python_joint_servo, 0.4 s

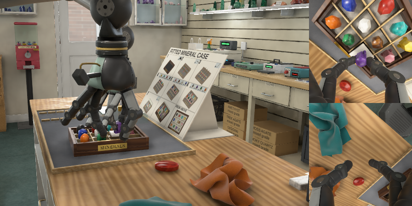R joints 127 66 -126 128 -80 10 19, 406 -340 145, 0 0 -100, -63 77 0, 31, tips 0 -25 145, 23 103 129, 0 24 146, -23 103 129. L joints 102 0 -110 86 -67 17 38, 492 -71 83, -6 -6 -100, 74 66 -8, 16, tips 0 19 145, 23 -103 129, 0 -14 147, -23 -103 129. Torso joints 780. Base. Camera 230 -982 345, 37 90 -21, 93 -38 1
right.servo_j([2.219, 1.160, -2.199, 2.238, -1.404, 0.172, 0.329])
right.gripper.move(0.031)
right.move_thumb(0.000, -0.025, 0.145)
right.move_index(0.023, 0.103, 0.129)
right.move_middle(0.000, 0.024, 0.146)
right.move_ring(-0.023, 0.103, 0.129)
left.servo_j([1.780, 0.005, -1.924, 1.500, -1.175, 0.292, 0.672])
left.gripper.move(0.016)
left.move_thumb(0.000, 0.019, 0.145)
left.move_index(0.023, -0.103, 0.129)
left.move_middle(0.000, -0.014, 0.147)
left.move_ring(-0.023, -0.103, 0.129)
torso.move(0.780)
base.move(0.000, 0.000, 0.000)

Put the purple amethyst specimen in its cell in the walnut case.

right.gripper.move(0.032)
right.move_thumb(0.000, -0.026, 0.145)
right.move_middle(0.000, 0.025, 0.147)
left.servo_j([1.759, 0.005, -1.930, 1.498, -1.169, 0.271, 0.695])
left.gripper.move(0.001)
left.move_thumb(0.000, 0.011, 0.143)
left.move_index(0.023, -0.102, 0.129)
left.move_middle(0.000, 0.000, 0.141)
